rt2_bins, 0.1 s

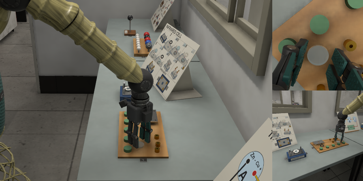R 759 -239 39, 0 0 -100, 80 59 0, 43. Camera 681 -1275 728, 5 90 -43, 100 -5 2

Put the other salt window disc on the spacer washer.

0 128 128 126 128 128 128 157
